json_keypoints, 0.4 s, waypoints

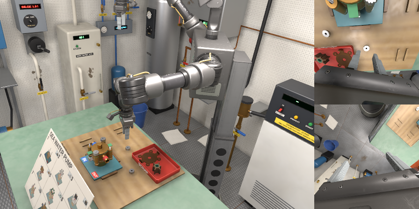R 572 -242 543, 0 0 -100, 0 100 0, 110. L 436 291 120, 0 0 -100, 43 -90 0, 36. Base. Camera 235 1295 909, 4 -86 -51, -99 -9 7
{"right": {"points": [571.9, -241.5, 663.5, 571.9, -306.5, 543.5, 572.0, -176.5, 543.5]}, "left": {"points": [436.0, 290.4, 239.7, 448.3, 265.2, 119.7, 424.3, 316.1, 119.8]}, "base": [0.0, 0.0, 0.000]}

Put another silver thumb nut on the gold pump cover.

{"right": {"points": [572.6, -241.4, 663.1, 572.6, -306.4, 543.1, 572.6, -176.4, 543.1]}, "left": {"points": [427.0, 284.9, 188.7, 452.1, 272.2, 68.7, 401.7, 297.3, 68.7]}}
